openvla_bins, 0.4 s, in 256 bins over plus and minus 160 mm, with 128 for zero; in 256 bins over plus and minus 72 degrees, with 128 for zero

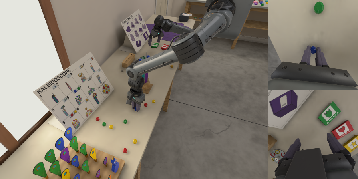R 182 -431 1500, -10 63 77, 84 -36 41, 94. L 13 113 1008, 1 74 67, -79 -41 46, 20. Base. Camera 778, -1 -74 -67

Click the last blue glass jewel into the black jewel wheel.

128 128 128 128 128 128 255 136 85 117 128 131 130 0 128 128 128
